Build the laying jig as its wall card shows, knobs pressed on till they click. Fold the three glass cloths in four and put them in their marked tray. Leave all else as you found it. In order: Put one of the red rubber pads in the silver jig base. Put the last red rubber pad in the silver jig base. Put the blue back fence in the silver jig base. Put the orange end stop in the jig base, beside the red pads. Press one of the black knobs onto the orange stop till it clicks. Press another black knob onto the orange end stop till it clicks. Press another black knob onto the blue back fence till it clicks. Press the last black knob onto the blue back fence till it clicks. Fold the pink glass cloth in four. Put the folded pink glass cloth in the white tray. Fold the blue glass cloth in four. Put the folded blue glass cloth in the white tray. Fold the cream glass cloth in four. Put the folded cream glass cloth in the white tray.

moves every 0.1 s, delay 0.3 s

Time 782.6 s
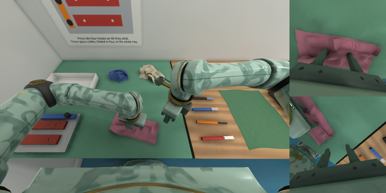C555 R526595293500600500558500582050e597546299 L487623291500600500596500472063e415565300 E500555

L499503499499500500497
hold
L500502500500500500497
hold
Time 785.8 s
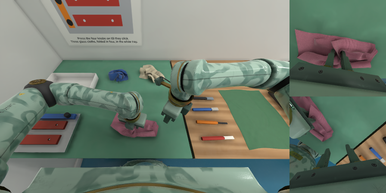C555 R526595293500600500558500582050e598546299 L487623291500600500596500472020e415565300 E500555

L500503500500499500497
hold
L500502499500500500497
hold
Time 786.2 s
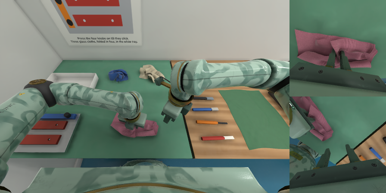C555 R526595293500600500558500582050e598546299 L487623291500600500596500471015e415565300 E500555

hold
L500503499
hold
hold
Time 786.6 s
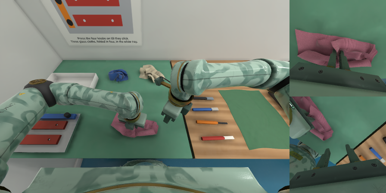C555 R526595293500600500558500582050e598546299 L487623291500600500596500472011e415565300 E500555

hold
L500502499500500500540
L500501499500500500540
L500501500499500500540
L500501499499500500539
L499501499
hold
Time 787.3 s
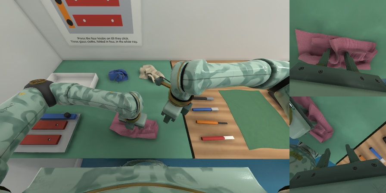C555 R526595293500600500558500582050e598546299 L487623291500600500596500472051e415565300 E500555

hold
L500502499
hold
L500501499
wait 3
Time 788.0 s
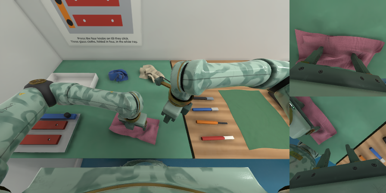C555 R526595293500600500558500582050e598546299 L487623291500600500596500472090e415565300 E500555

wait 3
L500496500
L499492500
L499486500500499500500
L499482500
L499483500501499500500
L499488500
